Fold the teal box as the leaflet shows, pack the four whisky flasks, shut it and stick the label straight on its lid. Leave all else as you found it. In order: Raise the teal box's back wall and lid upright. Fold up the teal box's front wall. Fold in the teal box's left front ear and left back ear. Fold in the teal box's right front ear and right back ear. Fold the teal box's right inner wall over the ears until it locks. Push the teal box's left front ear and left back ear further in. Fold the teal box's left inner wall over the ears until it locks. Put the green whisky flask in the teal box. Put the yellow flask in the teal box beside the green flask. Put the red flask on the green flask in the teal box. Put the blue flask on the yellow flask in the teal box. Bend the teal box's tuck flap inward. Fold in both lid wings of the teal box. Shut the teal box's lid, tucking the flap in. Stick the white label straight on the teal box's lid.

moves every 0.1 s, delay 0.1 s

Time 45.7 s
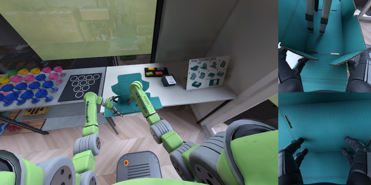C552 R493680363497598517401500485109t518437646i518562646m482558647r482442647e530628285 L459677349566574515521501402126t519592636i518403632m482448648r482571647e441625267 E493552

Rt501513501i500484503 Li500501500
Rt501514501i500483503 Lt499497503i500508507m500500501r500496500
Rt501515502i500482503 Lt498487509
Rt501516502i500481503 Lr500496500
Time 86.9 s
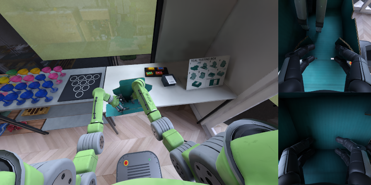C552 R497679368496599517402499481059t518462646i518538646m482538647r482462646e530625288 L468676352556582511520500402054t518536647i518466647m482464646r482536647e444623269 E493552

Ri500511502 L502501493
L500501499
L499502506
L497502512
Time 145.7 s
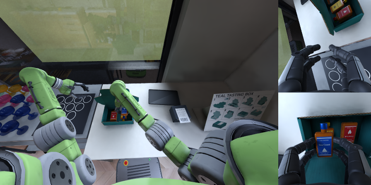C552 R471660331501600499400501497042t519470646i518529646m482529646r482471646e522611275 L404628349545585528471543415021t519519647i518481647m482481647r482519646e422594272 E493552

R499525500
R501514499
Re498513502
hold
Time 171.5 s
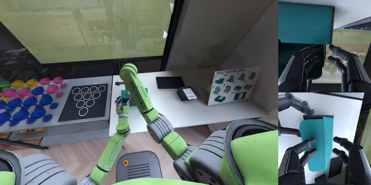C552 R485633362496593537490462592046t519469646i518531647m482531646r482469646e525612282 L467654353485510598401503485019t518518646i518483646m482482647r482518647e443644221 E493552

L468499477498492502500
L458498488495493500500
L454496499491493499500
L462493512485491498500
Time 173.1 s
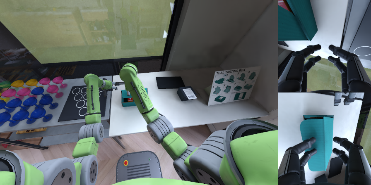C552 R485633362496593538490462592046t519469646i518531647m482531646r482469647e525612282 L445653384533582547406534506019t518518646i518483646m482482647r482518647e440622282 E493552

L528510529498511472500
L519507516500506483500
L508502504
L503501498500499499500
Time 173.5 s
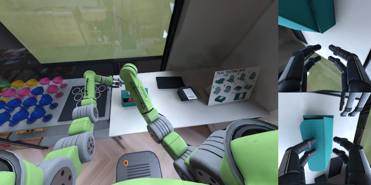C552 R485633361496593537490462592046t519469646i518531647m482531646r482468647e525612281 L455655395567566534426565519019t518518646i518483646m482482647r482518647e433610298 E493552

hold
hold
L501501499500500500500
Rr500501500 L507505499
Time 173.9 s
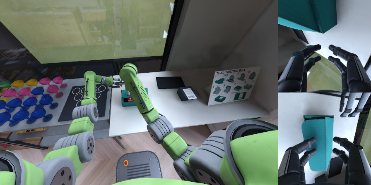C552 R485633361496593538490462592046t519469646i518531647m482531646r482468647e525612282 L455656395567566534427565518019t518518646i518483646m482482647r482518647e433610299 E493552

R501501500 L521514499
R501502499 L531521499
R501502499 L530520498
R501504500 L523514496
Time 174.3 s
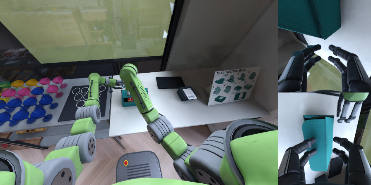C552 R485634361496593537490462592046t519469646i518531647m482531646r482469646e525612281 L463661395567566534427566519019t518518646i518483646m482482647r482518647e437612298 E493552

R501508501 L514508494
R501512502 L506503493
R501517503r500499501
R500519504r500498501 L501499498
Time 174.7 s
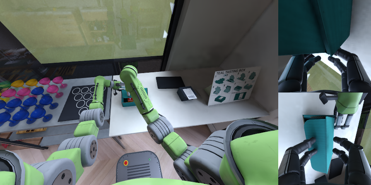C552 R485637362496593537490462592046t519469646i518531647m482531646r482470646e525614281 L469666393567566534427565518019t518518646i518483646m482482647r482518647e440616296 E493552

R500518505 Li500499501
R500515504
hold
R501503500r500501500
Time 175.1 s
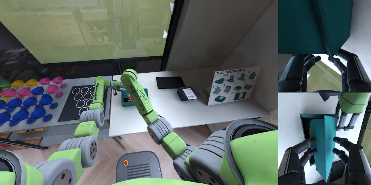C552 R484644364496593537490463592047t519469646i518531647m482531646r482468647e525617281 L470666393567566534427566518019t518518646i518483647m482482647r482518647e440616296 E493552

Li500499500
hold
R501503499
R501509498r500502499
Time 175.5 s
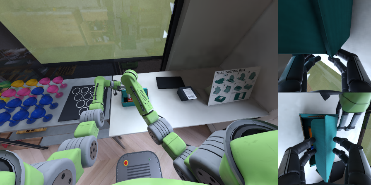C552 R485645364496593537490462592047t519469646i518531647m482531646r482468647e526617281 L470666393567566534427566518019t518518646i518482647m482482647r482518647e440616296 E493552

R502514496500501500500
R502515495
R502516494t500501500 Li500498500
R502515494m500499500
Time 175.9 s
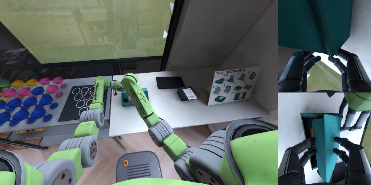C552 R485650363496593537490462592049t519468647i518533647m482533646r482468646e527619279 L470666393567566534427566518019t518518646i518482647m482482647r482518647e440616296 E493552

R502514493499500500500t500507499i500490498m500491499r500509499
R504512492496500499500i500489498m500490499
R505509491494500499500
R505508489493500499500
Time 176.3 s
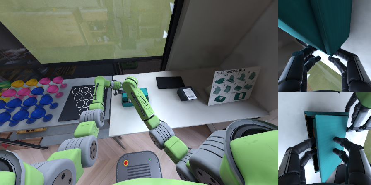C552 R486654360497594535490465593045t519470647i518531646m482532646r482471646e528621277 L470666393567566534427566518021t518518646i518481647m482482647r482518647e440616296 E493552

R504509488493500499500 Li500501500
R503511489494500500500
R502512491495500500500t500504499i500492499m500492499r500505499
R502514493t500502499i500494499m500494499r500503499
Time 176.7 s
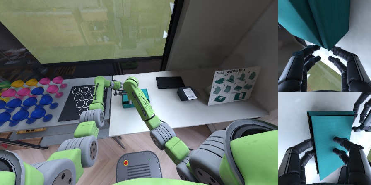C552 R487657356497596529490471595045t519471647i518532646m482533646r482471646e529621276 L470666393567566534427566519020t518518646i518481647m482482647r482518647e440616296 E493552

R502518495t500501499i500495499m500495499r500501499
R502522495t500499500i500495500r500499500
R502524496i500494500m500493500r500499500
Rt500502500i500489500m500488500r500504500
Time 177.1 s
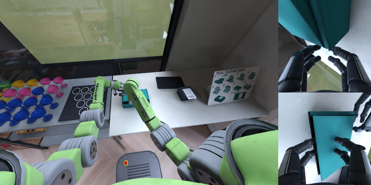C552 R486658356496595531490469595046t519472646i518535645m482536645r482473646e529622276 L469666394567566534427565519020t518518646i518482647m482482647r482518647e440616297 E493552

R502523496i500488500
Rr500504500
Rr500503499e498507505 Le501506499
R502523497i500489500m500488500r500501499
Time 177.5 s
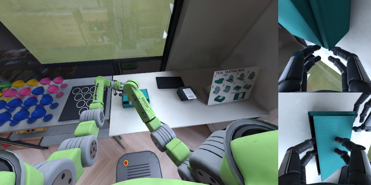C552 R486658356496595532491468594045t519474646i518535645m482536646r482475646e529622276 L469666394567566534427565519020t518518646i518482647m482482647r482518647e440616297 E493552

Rt500499500i500490500m500490500r500499500
Rt500498500i500492500m500492500r500498500
R502520497t500497501i500493501
R502514498491499498500t500494501i500497501m500497501r500493501
R501507499490499498500t500488501i500503501m500502501r500488501
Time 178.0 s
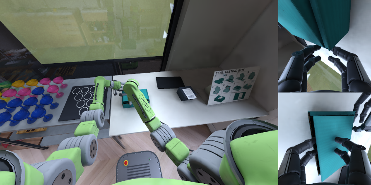C552 R486658356496595532491468594046t519473645i518535645m482536645r482474645e529623276 L469666394567566534427565519020t518518646i518482647m482482647r482518647e440618297 E493552

R501501499491498498500t500487501i500506501m500505501r500487501
R501498499492498499500t500487501i500507502m500506502r500488501
R502498497t500489501i500505501m500505501r500489501
R502498495497500499500t500497500r500493500
